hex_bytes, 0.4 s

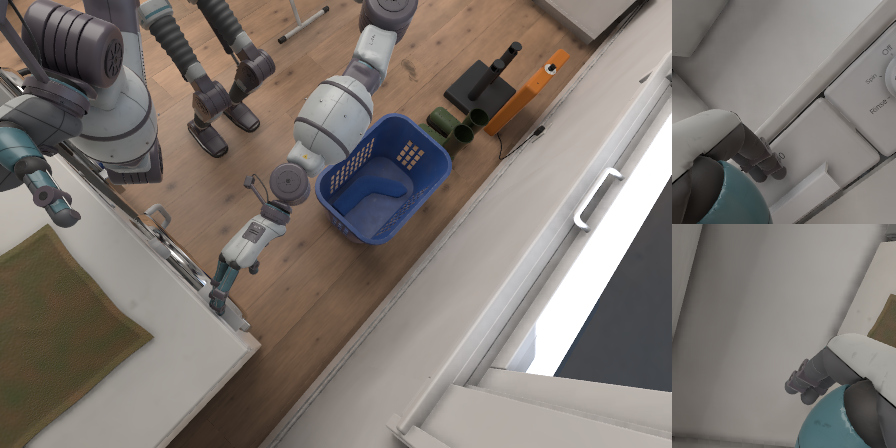R -280 416 97, 39 -7 -92, -84 38 -38, 119, tips 21 -14 152, 30 130 154, 6 130 155. L -91 821 113, -16 78 -61, 48 60 64, 116, tips 21 14 152, 29 -118 157, 6 -128 155. Camera 1591, 15 94 30, 99 -16 0

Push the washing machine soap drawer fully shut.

80180280080080080000080080080080080080080080080080180080580080080000080080080080A7D27E18007F27FB
